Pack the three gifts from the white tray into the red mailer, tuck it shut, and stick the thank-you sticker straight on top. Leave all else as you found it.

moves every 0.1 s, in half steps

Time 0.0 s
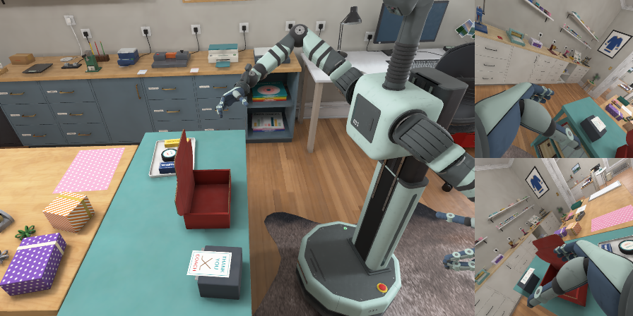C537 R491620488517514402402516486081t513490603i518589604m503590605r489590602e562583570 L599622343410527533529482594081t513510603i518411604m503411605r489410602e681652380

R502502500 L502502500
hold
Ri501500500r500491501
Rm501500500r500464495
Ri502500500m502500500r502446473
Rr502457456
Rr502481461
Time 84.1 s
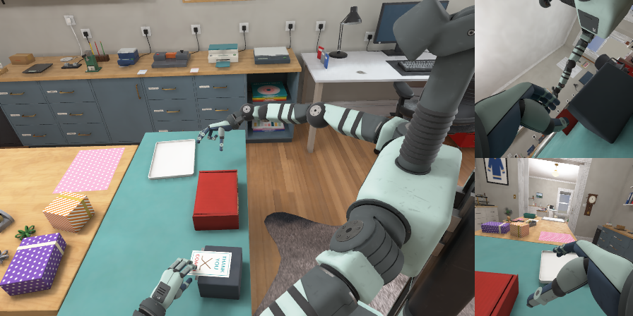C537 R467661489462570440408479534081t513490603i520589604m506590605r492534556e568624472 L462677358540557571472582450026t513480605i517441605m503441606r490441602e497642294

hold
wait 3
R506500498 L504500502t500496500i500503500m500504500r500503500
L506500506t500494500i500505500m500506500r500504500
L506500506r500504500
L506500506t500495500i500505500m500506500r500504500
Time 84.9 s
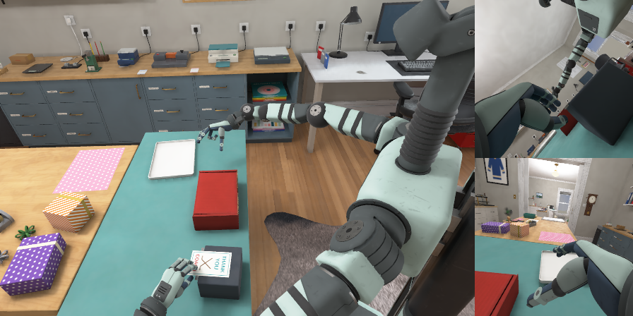C537 R467661489462570440408479534081t513490603i520589604m506590605r492534556e568624472 L462677359540557571472582450017t513475605i517445605m503446606r490444602e497642293

L506500506t500495500i500505500m500506500r500504500
L506502506t500495500i500505500m500506500r500504500
L506502506t500495500i500505500m500506500r500504500
L507500507t500495500i500505500m500506500r500504500
Lt500495500i500505500r500504500
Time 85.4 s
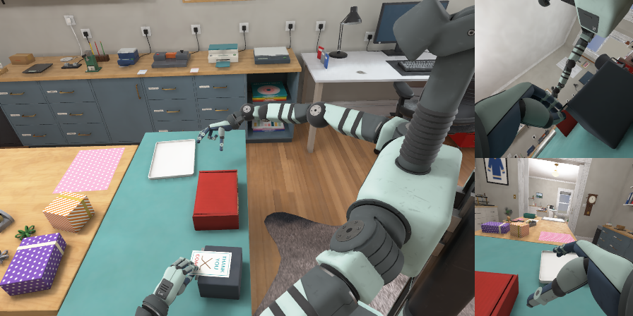C537 R467661489462570440408479534081t513490603i520589604m506590605r492534556e568624472 L463677360540557571472582450003t513469605i517453606m503455606r490450602e497642293

Lt500494500i500506500m500500499r500504500
Lt500495498i500503499m500503498r500506500
L504502502t501488494i500507496m500505497r500508500
L504490502498498494500t502481491i499511494m500508497
L506476501498496489500t502482491i499512494m501507497
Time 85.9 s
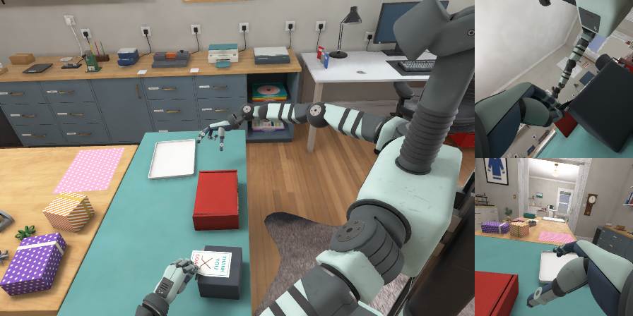C537 R467661489462570440408479534081t513490603i520589604m506590605r492534556e568624472 L463676361541557572473582450000t513464604i518455605m503457605r490459602e497641293

L511462502498494485500r500502500
L519450504496494483500m501506497
L527444509497494481500
L531438511497492481500t501484493i499512495
L537426514499492479500
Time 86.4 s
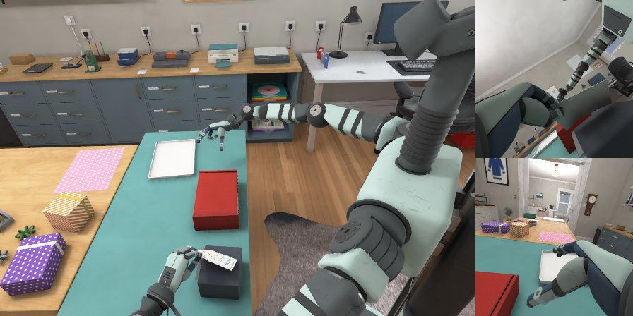C537 R467661489462570440408479534081t513490603i520589604m506590605r492534556e568624472 L467664362545552572488584447000t513463603i517455605m504457605r490461602e502635284

L542414521502492480500
L539420539503492482500
R504500500 L529436560502492485500
L511466583502494492500
L498492601501494497500
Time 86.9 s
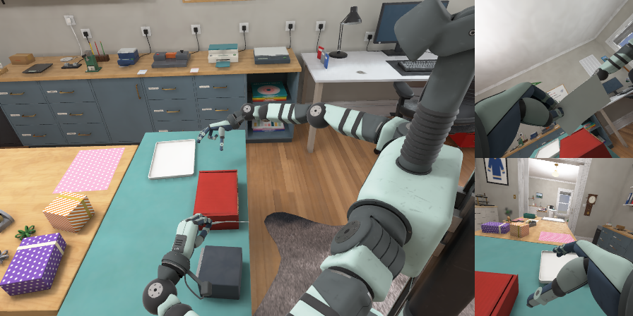C537 R467661489462570440408479534081t513490603i520589604m506590605r492534556e568624472 L476645376547545576506584447000t513463603i515455605m504457605r490461602e504629281

L491504608
L491506608498496501500
L491504608498494501500
L493504609498494501500
L492504607499494503500
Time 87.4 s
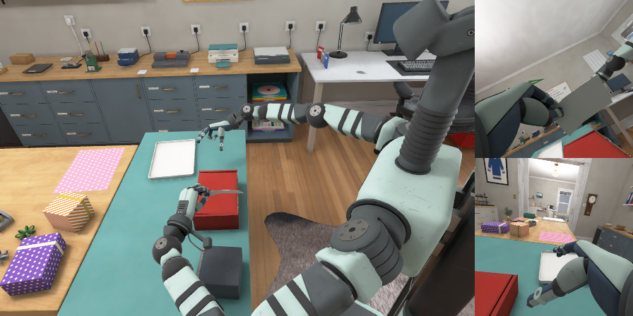C537 R467661489462570440408479534081t513490603i520589604m506590605r492534556e568624472 L472646405544545577508584446000t513463603i515455605m504457605r490461602e493638298

L492506607499494503500
L492506607498494501500
L493504604t501485493i501513494
L495504593500496500500
L496504576500496500500e494512575
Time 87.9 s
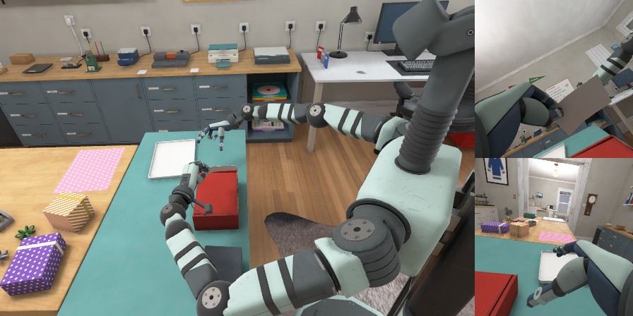C537 R467661490462570440408479534081t513490603i520589604m506590605r492534556e568624472 L469647433541546579509584446000t512463603i514455605m503457605r490461602e486642321

L499502543
hold
L501500497
L502502496501498502500
L502502499
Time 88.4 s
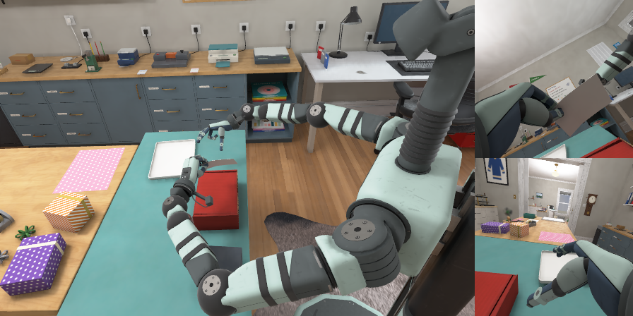C537 R467661490462570440408479534081t513490603i520589604m506590605r492534556e568624472 L468647438540546579510584446000t512464603i514455605m503458605r490461602e486643326

hold
hold
hold
R504500483 L503512501504502510500t500485494i502514494
R504500473 L501526502508504521500
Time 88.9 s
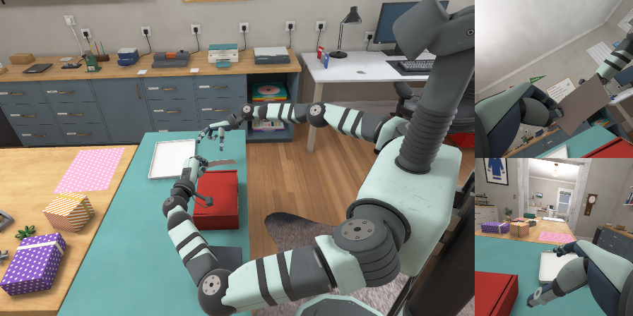C537 R467661489462570440408479534081t513490603i520589604m506590605r492534556e568623473 L468648438539546580507585447000t512464603i514455605m503458605r490461602e486643327

R505498471500498500500 L499538503511506529500
R503498472 L500544504513508535500
R502500470 L500546504514508536500
R503500472 L501546502513506532500
R503500472500498500500 L501542494508504521500
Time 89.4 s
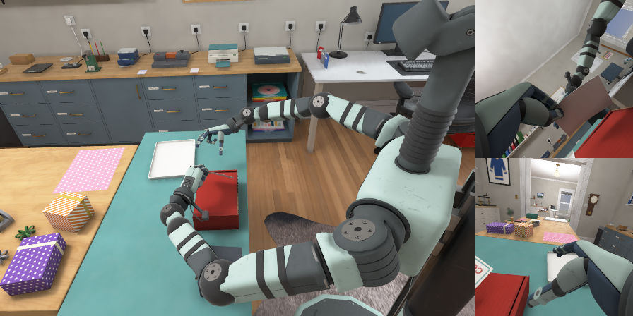C537 R467661481462570440408479534081t513490603i520589604m506590605r492534556e570615474 L467659440530547583479588458000t512464604i514456605m503458605r490461602e487645334

R502498470 L500538488
R501498468 L498530485495500503500
R502500473 L499522487489498505500
R504500483 L499510491
hold
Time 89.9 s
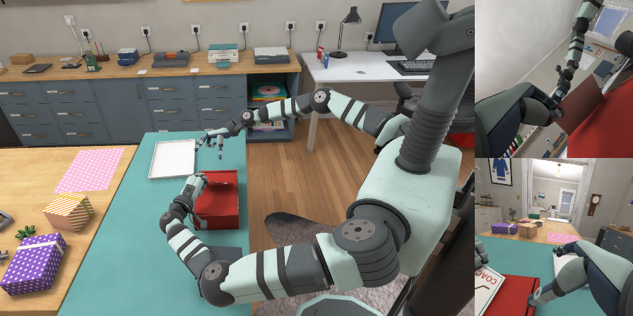C537 R466660475463570439408479533081t513490603i520589604m506590605r492534556e570611474 L466666437528551581474585455000t512464604i514456605m503458605r490461602e487645333

hold
R502502499500498500500
hold
hold
hold
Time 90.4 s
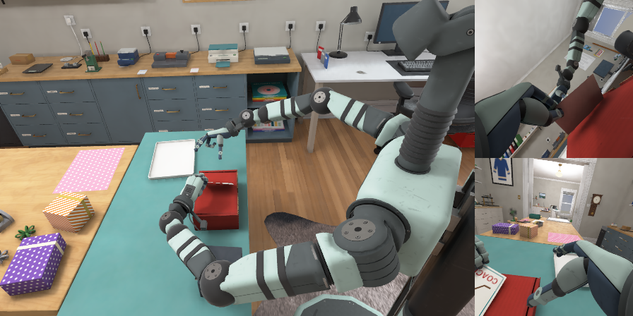C537 R466661475463570439407480532081t513490603i520589604m506590605r492534556e570611474 L466666437528551581474585455000t512464604i514456605m503458605r490461602e487645333

R504500500
hold
R503502501
hold
hold
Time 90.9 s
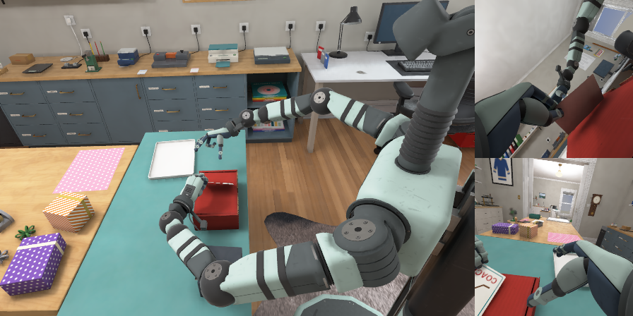C537 R466661475463570439407480532081t513490603i520589604m506590605r492534556e570612474 L466666437528551581474585455000t512464604i514456605m503458605r490461602e487645333

hold
R502508473 L502508496492502503500
R498516444 L500516493485502507500
R497526421 L497520488479500508500t499485493m500505497r500501499
R498530411 L499524487476498511500
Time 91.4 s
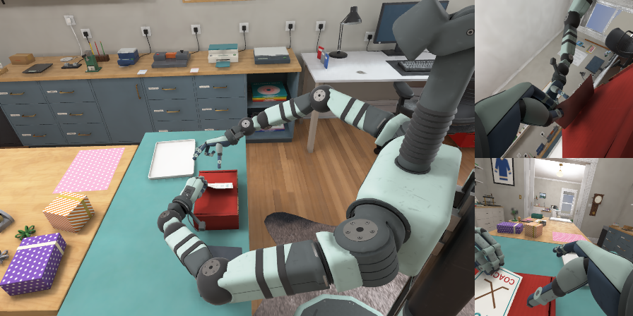C537 R465665463463570439408480532081t513490603i520589604m506590605r492534556e569609472 L465670435526562574470578445000t512464604i514456605m503458605r490461602e485642332

R500530419 L500524488478498510500m500505498r501503498
R502526437 L500520493482498509500
R503516465 L501512497489500505500
R504506488 Lm501503498r500501499
hold
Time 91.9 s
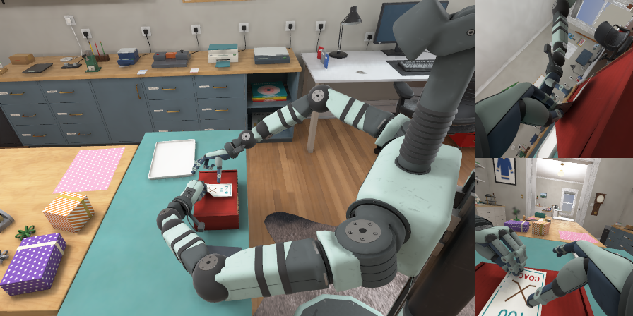C537 R465669452463570439408479532081t513490603i520589604m506590605r492534556e566607470 L465674433522571567467570437000t512464604i514456605m503458605r490462601e484637331

L504500500
Lm501504498r500499500
hold
hold
R500502500
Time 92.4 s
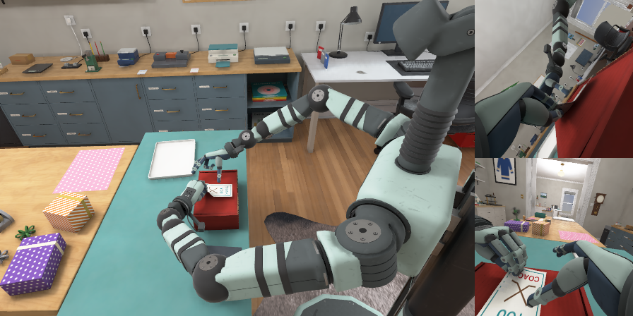C537 R465669452463570439408479532081t513490603i520589604m506590605r492534556e567607470 L465674433522571567467570437000t512464603i514456605m504457605r490461601e484637331

Lt500485493m500505497
hold
hold
R500512486 Lt500492497i502508497m500502499
R497526473 L503500501498500501500t500499500i500500501m501500500
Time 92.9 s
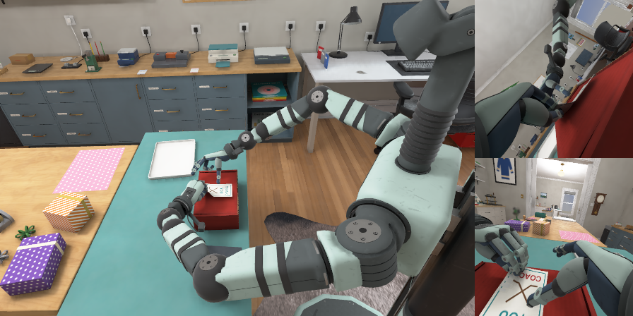C537 R465671450463570439407479532081t513490603i520589604m506590605r492534556e566608469 L465674433522571567467570437000t512464604i515455605m503457605r490461601e484637331

R498538478 L506500501487498506500t500501500i500499500m500499500r500499500
R502542492 L507498503473496510500
R504534500 L508496505465496513500t500501500i499499499m500499500r500498500e491450513
R508532497502500499500t495501500 L506498506464496514500m500498500r500498500
R505530492t491500500 L503502505466498510500t500505500i499495500m500494500r500494500
